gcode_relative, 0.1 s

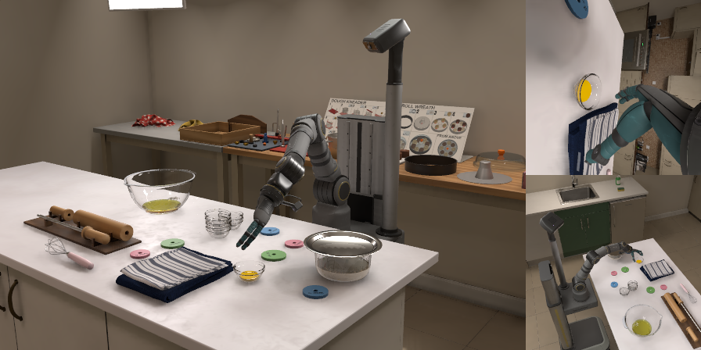R 619 107 93, 32 -53 -79, 85 53 -1, 81, tips 13 -16 100, 18 95 101, 3 95 102. Base. Camera 1689 1072 614, -74 -63 -24, -64 77 -2

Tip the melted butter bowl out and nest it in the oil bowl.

G91 G1 X4.4 Y6.9 Z-0.5 A0.2 B-0.1 C2.4 S80.6
